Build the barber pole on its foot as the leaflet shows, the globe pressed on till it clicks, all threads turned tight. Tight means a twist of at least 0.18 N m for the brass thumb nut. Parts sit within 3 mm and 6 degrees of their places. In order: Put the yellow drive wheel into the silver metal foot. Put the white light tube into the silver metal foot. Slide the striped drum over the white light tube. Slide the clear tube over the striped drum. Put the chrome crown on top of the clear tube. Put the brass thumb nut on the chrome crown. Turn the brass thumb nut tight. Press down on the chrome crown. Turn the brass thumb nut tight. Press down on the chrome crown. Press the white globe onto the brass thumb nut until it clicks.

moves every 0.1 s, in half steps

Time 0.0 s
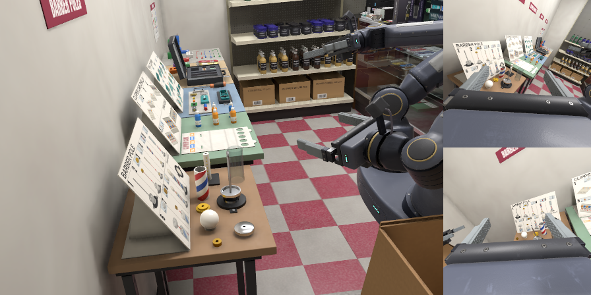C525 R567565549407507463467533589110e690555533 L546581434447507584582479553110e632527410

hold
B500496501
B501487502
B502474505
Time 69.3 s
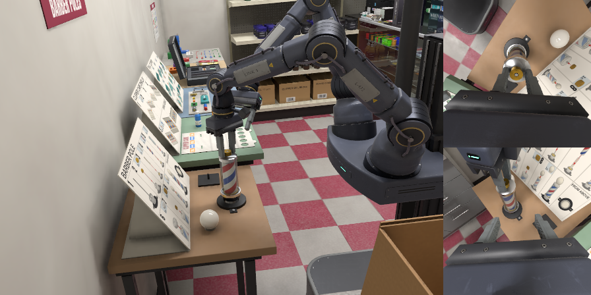C525 R503624549466572439413500548069e579531606 L495633520500600499431500428033e563548491

L504498501500386500500
L502498499500388500500
L502498499500388500500
L502498501500386500500
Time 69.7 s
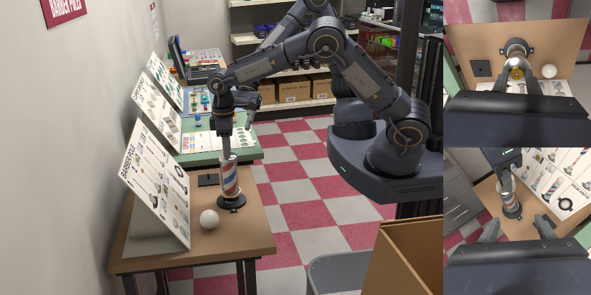C525 R503624549466572439413500548069e579531606 L495633520501600500496500400033e564546497

L502498501499384502500
L502498501499386502500
L502500499500388500500
L502500499500386500500
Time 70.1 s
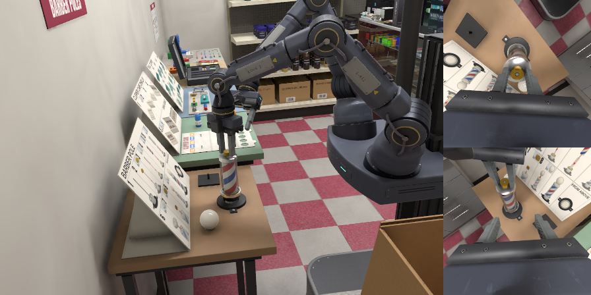C525 R503624549466572439413500548069e579531606 L495633520501600500579499438033e566545504

L502500501500386500500
L502498501499386502500
L502498499499386502500
L502498499500386500485
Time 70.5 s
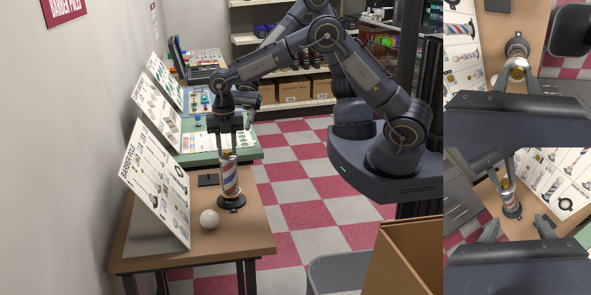C525 R503624549466572439413500548069e579531606 L495633520500600500598500517033e567545510

L502498499500386500500e503508542
L502498501500394500500
L500498500499432502500
L500498500499476502500
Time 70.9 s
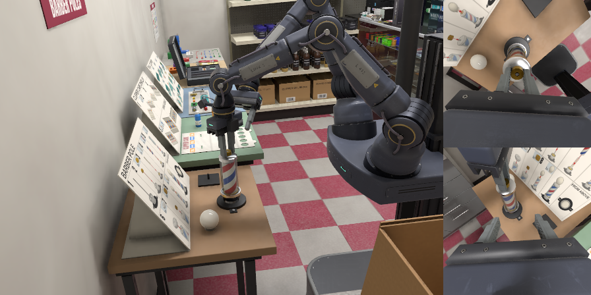C525 R503624549466572439413500548069e579531606 L495633520501600500571500571025e568546517

L500498500499496502500
hold
hold
hold
L500500500499548502500
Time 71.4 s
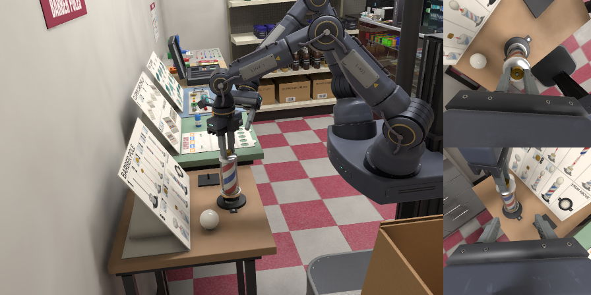C525 R503624549466572439413500548069e579531606 L495633520501600500570500571025e568546518

L500500500500594500500
L500500500500614500500
L500500500502618501500
L500500500502618501500
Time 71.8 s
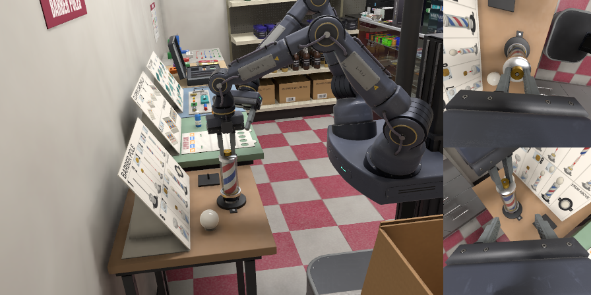C525 R503624549466572439413500548069e579531606 L495633520501600499599500516025e567545511

L500500500502618501500
L502500501500616500500
L502500501500616500500
L502500501501616498500
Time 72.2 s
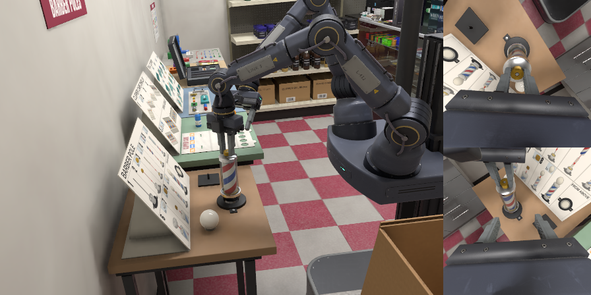C525 R503624549466572439413500548069e579531606 L495633520500600499577499437025e566545504

L502500501501614498500
L502500499501616498500
L502500499500614500500
L502500499500612500500
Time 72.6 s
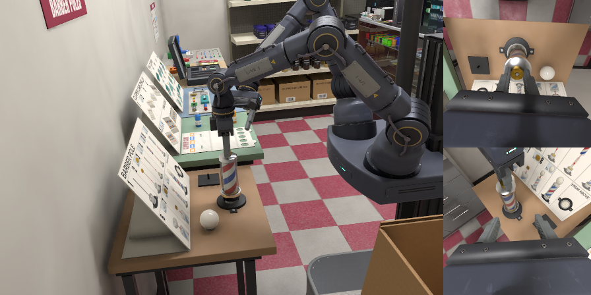C525 R503624550466572439413500548069e579531606 L495633520500600499494499400025e564546498

L502500499501614498500
L502500499501612498500
L502500499500612500500
L502500499500612500500
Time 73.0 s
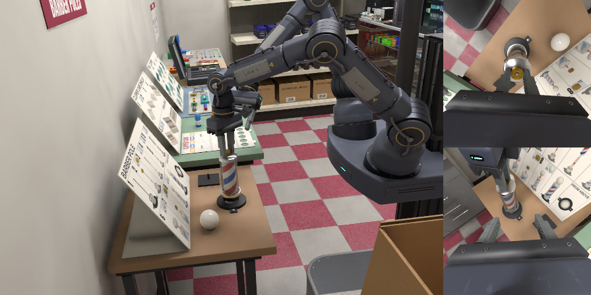C525 R503624550466572439413500548069e579531606 L495633520500600499422500437025e563548492

L503500497501614498500
L501500496501614498500
L501500496500616500500
L501500496500614500500
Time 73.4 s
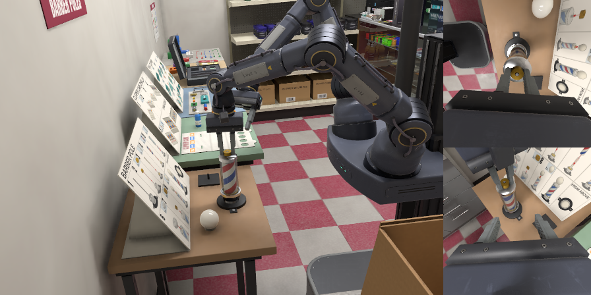C525 R503624550466572439413500548069e579531606 L495633520500600500401500517025e561550486

L501500496500612500500
L501500498500614500500
L501500498500600500510
L501500498500522500509
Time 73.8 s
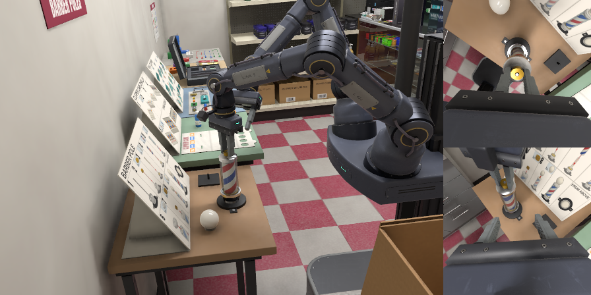C525 R503624549466572439413500548069e579531606 L495634520500600499443501582025e560553481

L501500498500438500500
L501500498500392500500
L502498501500384500500
L502496501499384502500
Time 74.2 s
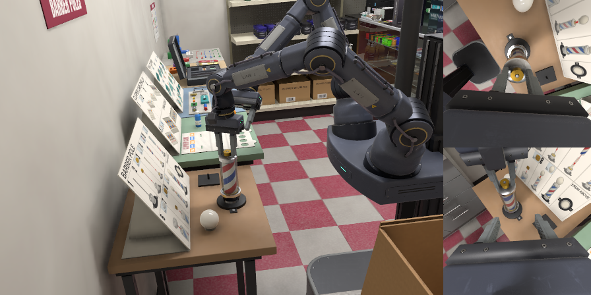C525 R503624549466572439413500548069e579531606 L495634520501600500406501534035e560551485

L502498501499386502500
L502498501500386500500
L502498501500388500500
L502498501500388500500
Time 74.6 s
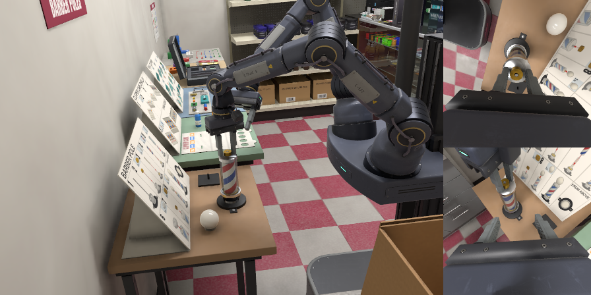C525 R503624549466572439413500548069e579531606 L495634520500600500412500452034e562548490

L504498501500388500500
L502498501499384502500
L502498499499384502500
L502498499500386500500
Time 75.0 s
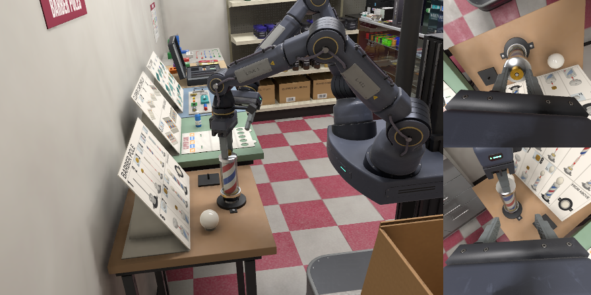C525 R503624549466572439413500548069e579531606 L495634520500600500466500406034e564546496

L502498499500388500500
L502500501500388500500
L502500501500386500500
L502500501500386500500
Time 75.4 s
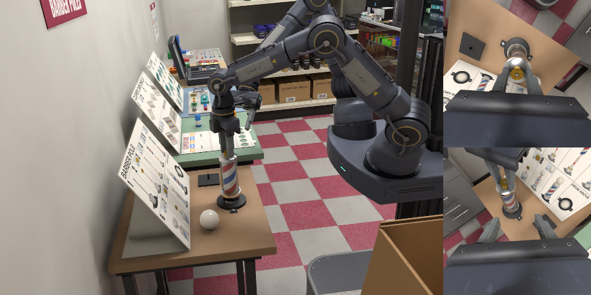C525 R503624549466572439413500548069e579531606 L495634520500600500556500417034e565545502

L502498501500388500500
L502498499499386502500
L502498499499384502500
L502498499500386500500
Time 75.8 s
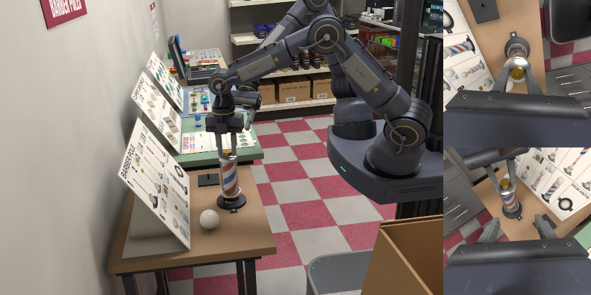C525 R503624549466572439413500548069e579531606 L495634520500600500599500487034e567545509

L502500501500388500485
L502500501500386500500
L502498499500396500500
L502498499500436500500
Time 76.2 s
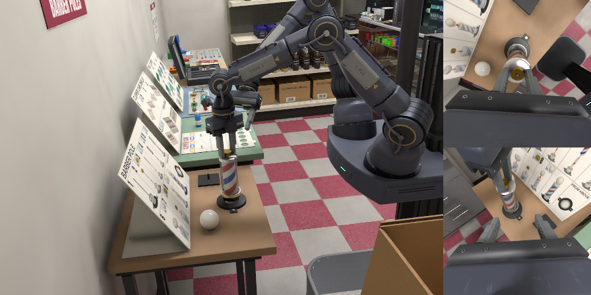C525 R503624550466572439413500548069e579531606 L495634520501600500578499563026e568546516

L502498499499474502500
hold
hold
L501498498498502499493
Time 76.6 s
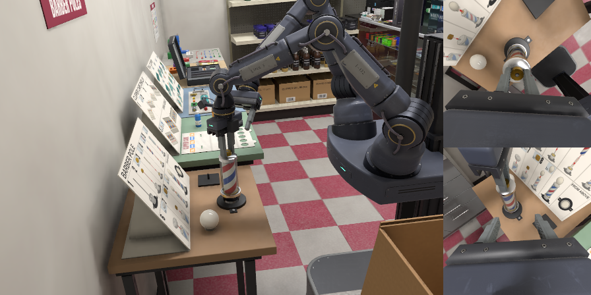C525 R503624550466572439413500548069e579531606 L495634520500600500570500571025e568546517

L501498498498500499504
hold
hold
L501498498499548502500
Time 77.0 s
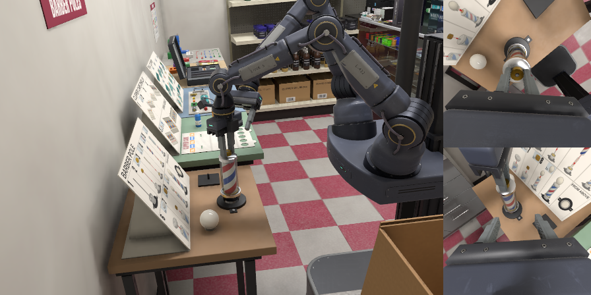C525 R503624550466572439413500548069e579531606 L495634520501600500572500569025e568546517

L501498498500594500500
L501498498500612500500
L501498498502612501500
L501498498502612501500
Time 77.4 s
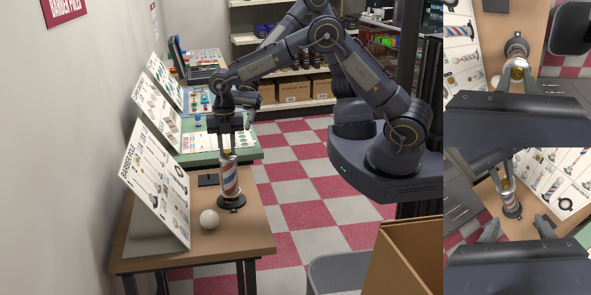C525 R503624550466572439413500548069e579531606 L495634520500600500600500493025e567545511

L501498498500612500500
L501498498500612500500
L501498498501614498500
L501498498501614498500
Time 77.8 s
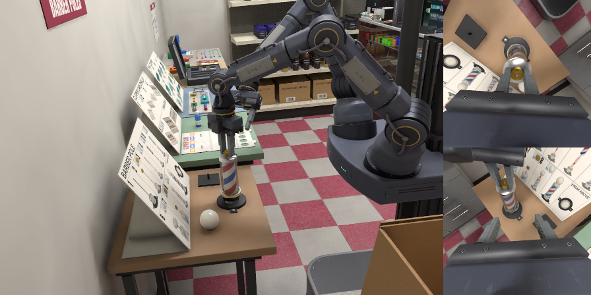C525 R503624550466572439413500548069e579531606 L495634520501600499562499422025e566545504

L501498498500616500500
L501498498500614500500
L501498498500614500500
L501498498500614500500
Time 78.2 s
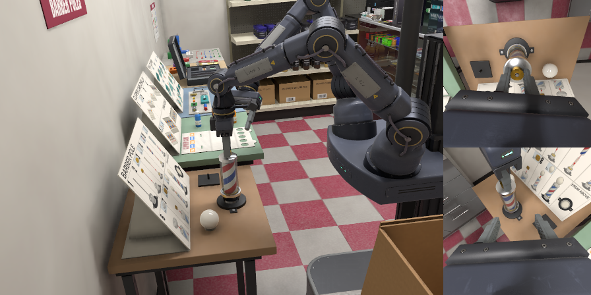C525 R503624549466572439413500548069e579531606 L495634520500600499483499401025e564546497

L501498498500614500500
L501498498500614500500
L501498498502612499500
L501498498501612498500
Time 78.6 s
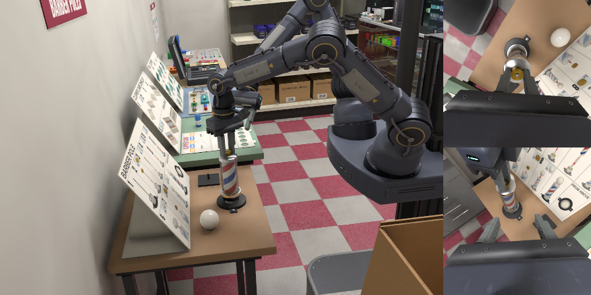C525 R503624550466572439413500548069e579531606 L495634520501600500416500446025e562548491

L501498498500614500500
L501498498502616501500
L501498498502614501500
L501498498500614500500
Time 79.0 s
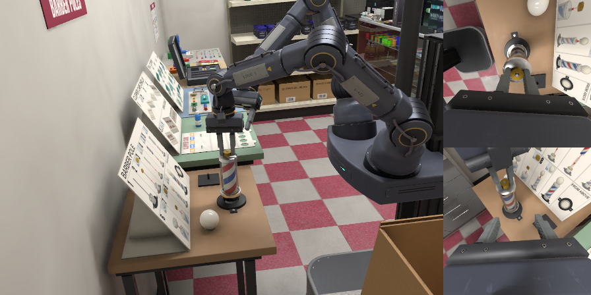C525 R503624549466572439413500548069e579531606 L495634520500600500401500516025e561550486

L501498498500614500500
L501498498500614500500
L501498498500598500510
L501498498500520500509
